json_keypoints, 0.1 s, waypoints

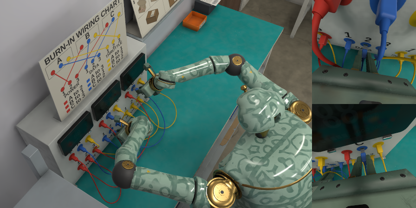R 709 64 200, 65 15 -74, 23 -97 0, 14. L 664 248 85, 64 17 -75, 25 -97 0, 14. Base. Camera -68 706 1369, 45 -43 -78, -69 -72 0
{"right": {"points": [630.7, 45.3, 288.7, 705.3, 80.1, 199.8, 713.1, 47.3, 199.9]}, "left": {"points": [586.5, 227.5, 174.0, 668.1, 231.6, 84.6, 659.6, 264.2, 84.6]}, "base": [0.0, 0.0, 0.000]}

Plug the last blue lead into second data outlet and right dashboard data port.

{"right": {"points": [635.4, 46.9, 289.1, 711.7, 75.1, 200.3, 716.4, 55.7, 200.3]}, "left": {"points": [595.1, 230.1, 173.7, 675.3, 240.7, 84.5, 670.2, 260.0, 84.5]}, "base": [0.1, 0.0, 0.000]}
